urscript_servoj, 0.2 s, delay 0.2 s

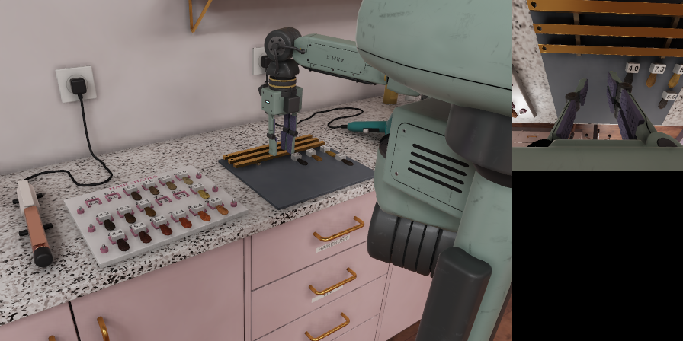R joints 66 103 -84 91 -76 96 28, 732 -181 69, -1 0 -100, -3 -100 0, 32. Torso joints 565. Base. Camera 0 416 476, 73 -52 -45, -58 -82 1
servoj([1.1606, 1.8039, -1.4626, 1.5865, -1.3283, 1.6797, 0.4829])
rq_move(188)
set_torso([0.565])
set_base([0.000, 0.000, 0.0000])

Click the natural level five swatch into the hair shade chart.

servoj([1.3044, 1.7910, -1.4609, 1.5290, -1.3487, 1.6956, 0.2917])
set_base([0.000, 0.000, 0.0001])
